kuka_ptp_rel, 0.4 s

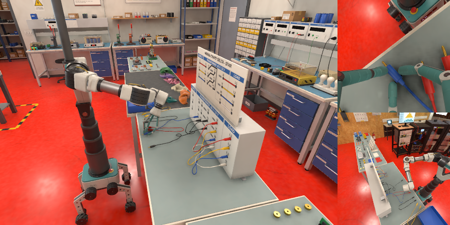R joints 80 34 -106 101 100 -93 46, 408 -173 815, -49 -19 -85, 79 31 -53, 22, tips 0 -18 200, 15 7 199, -16 7 199. Torso joints 394. Base. Camera 252 -1352 1619, 24 85 -48, 96 -27 -1

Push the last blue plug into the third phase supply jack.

GRIP(12.6)
SET_index({index_x -26.0, index_y -14.8, index_z -11.6})
SET_middle({middle_x 26.0, middle_y -15.6, middle_z -11.5})
